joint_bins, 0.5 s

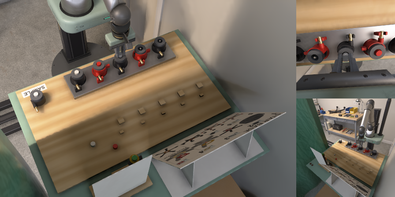R joints 11 14 17 119 -5 47 10, 453 28 893, 0 0 -100, -1 -100 0, 17. Torso joints 423. Camera 1214 -358 1988, -41 30 -86, 49 87 7

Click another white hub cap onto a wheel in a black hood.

127 132 127 130 126 122 130 17 128
